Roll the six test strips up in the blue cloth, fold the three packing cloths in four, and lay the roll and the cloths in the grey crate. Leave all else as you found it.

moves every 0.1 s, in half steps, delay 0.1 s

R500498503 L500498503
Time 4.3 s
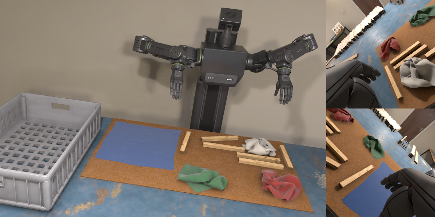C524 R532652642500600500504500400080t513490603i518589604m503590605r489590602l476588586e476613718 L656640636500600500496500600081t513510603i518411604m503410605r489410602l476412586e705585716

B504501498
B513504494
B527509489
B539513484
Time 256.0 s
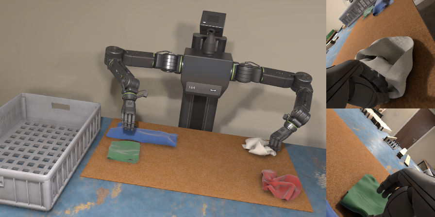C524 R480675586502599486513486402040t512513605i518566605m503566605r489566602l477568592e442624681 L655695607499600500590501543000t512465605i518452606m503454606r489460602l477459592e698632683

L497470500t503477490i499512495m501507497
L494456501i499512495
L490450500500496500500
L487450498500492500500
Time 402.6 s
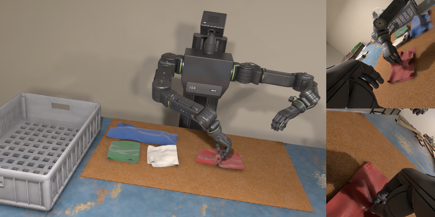C524 R586691572499600500600501494000t513531605i516543606m503542606r489538602l477540592e511642624 L647659591478597487583526549046t512490605i517431605m503432605r489431602l477429592e697629677

R498476503t503527487
R499464502m501490495
R499460502
R499456502t503527487e502474497
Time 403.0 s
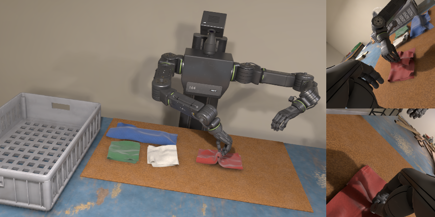C524 R586687572499600500600501494000t513531605i517542606m505542606r489538602l477540592e510641624 L647659591478597487583526549046t512490605i517431605m503432605r489431602l477429592e697629677

R498456503e500472497
R498456503
R498458503
R499464502
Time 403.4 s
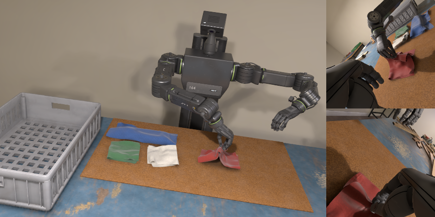C524 R586680572499600500600501494000t513531605i517542606m506542606r489538602l477540592e510636623 L647659591478597487583526549046t512490605i517431605m503432605r489431602l477429592e697629677

R499472502
hold
hold
hold
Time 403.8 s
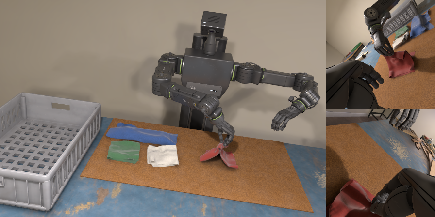C524 R586675572499600500600501494000t513531605i517542606m506542606r489538602l477540592e510634623 L647659591478597487583526549046t512490605i517431605m503432605r489431602l477429592e697629677

hold
R498498503
hold
R496490502
R496478502
R498462503
R498450503
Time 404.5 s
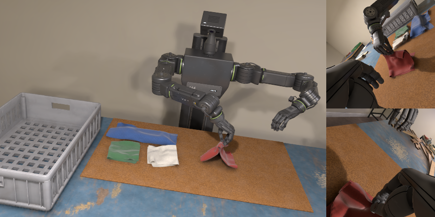C524 R586674572499600500600501494000t513531605i517542606m506542606r489538602l477540592e509633623 L647659591478597487583526549046t512490605i517431605m503432605r489431602l477429592e697629677

R497442505500504500500
R494440508500508500500
R490446515502516501500e480462503
R485454521500524503500
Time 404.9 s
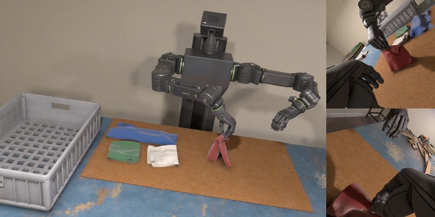C524 R585664573499600500600501491000t513531605i517542606m506542606r489538602l477540592e509629623 L647659591478597487583526549046t512490605i517431605m503432605r489431602l477429592e697629677

R482466526502530504500
R480476528502534504500
R480486528502534504500
R480492528502534504500i499484492
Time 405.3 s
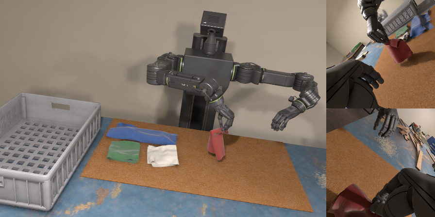C524 R583659577497600501596503474000t514531605i517542606m506542607r489538602l477540592e502622624 L647659591478597487583526549046t512490605i517431605m503432605r489431602l477429592e697629677

R480494528502534504500
R480494528502534504500
R482496529502534504500
R482496529504534505500
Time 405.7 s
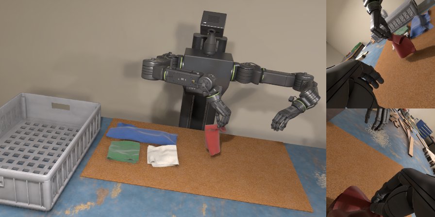C524 R579658581495600503589506455000t514532604i519543606m506542607r489538602l477540592e496618626 L647659591478597487583526549046t512490605i517431605m503432605r489431602l477429592e697629677

R483498527504534505500e487466511
R483498527504534505500e490468510
R483498527504534505500
R483500527505534506500
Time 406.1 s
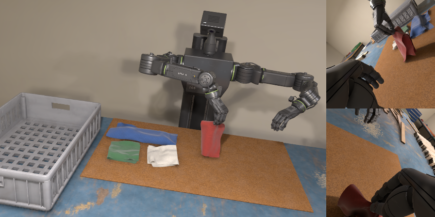C524 R577658586493600506578509438000t514532604i519543606m506542607r489538602l477540592e493613628 L647659591478597487583526549046t512490605i517431605m503432605r489431602l477429592e697629677

R485500528507534505500
R486502527507534505500
R486502527507534505500
R486502527507534505500
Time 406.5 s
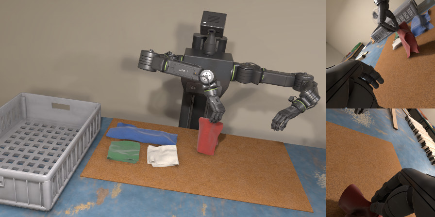C524 R574658590492599511563514424000t514532604i519543606m506542607r489538602l477540592e492609630 L647659591478597487583526549046t512490605i517431605m503432605r489431602l477429592e697629677

R486502527507534505500
R486502527507534505500
R486502527507534505500e507478505
R488502528507532505500e510470507
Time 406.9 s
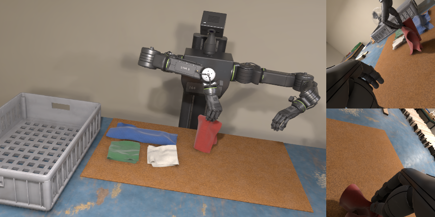C524 R572659595492598517546518413000t514532604i519543606m506542607r489538602l477540592e492606631 L647659591478597487583526549046t512490605i517431605m503432605r489431602l477429592e697629677

R487504525507530505500e515460510
R488502524507528505500e515464510
R489502519505524503500e513470509
R491500516503518502500e511476508
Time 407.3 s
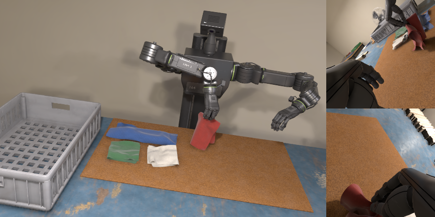C524 R570659599493597522529523407000t514532604i519543606m506541607r489538602l477540592e494600632 L647659591478597487583526549046t512490605i517431605m503432605r489431602l477429592e697629677

R495500511502510501500
hold
hold
hold
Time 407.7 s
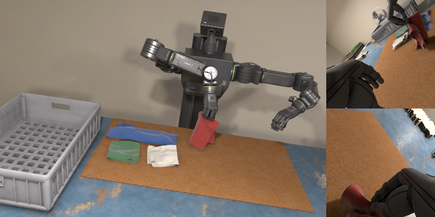C524 R570660600494597523523524406000t514532604i519543606m506541607r489538602l477540592e495597634 L647659591478597487583526549046t512490605i517431605m503432605r489431602l477429592e697629677

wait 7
R508502503502492501500
R518504503502484501500
R528508502503476502500
R533510501504472501500
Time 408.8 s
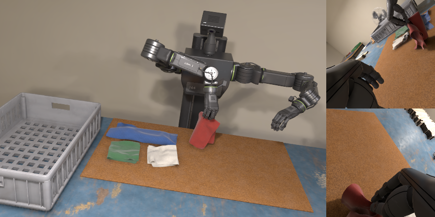C524 R571660600493597524526525407000t514532604i519543606m506541607r489538602l477540592e496598633 L647659591478597487583526549046t512490605i517431605m503432605r489431602l477429592e697629677

R532514496504472501500
R529518491504472501500
R517520480506480502500
R507524473506488502500
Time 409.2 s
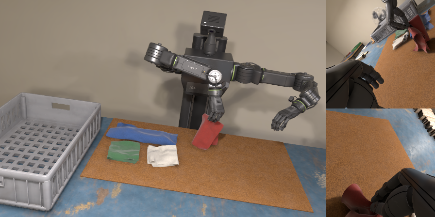C524 R577662600488596525541528413000t514532604i519543606m506541607r489538602l477540592e500601630 L647659591478597487583526549046t512490605i517431605m503432605r489431602l477429592e697629677

R499524467506496502500
R494524467505498503500
R493524465505500503500
R491524464503502502500e516518492
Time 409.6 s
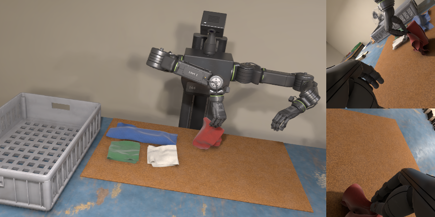C524 R577667594485595528545532417000t514532604i519543606m506541607r489538602l477540592e503606628 L647659590478597487583526549046t512490605i517431605m503432605r489431602l477429592e697629677

R491524464503504502500
R490524466502504501500
R490522466502506501500
R488522465502506501500
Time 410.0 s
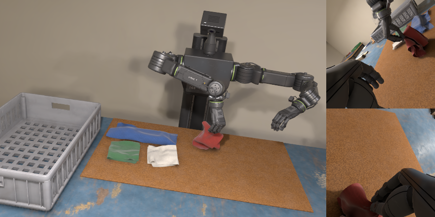C524 R576671588483594531543535417000t514532604i519543606m506541607r489538602l477540592e505609626 L647659591478597487583526549046t512490605i517431605m503432605r489431602l477429592e697629677

R488522465502508501500
R490524466502508501500
R490524466502508501500
R489524467502508501500
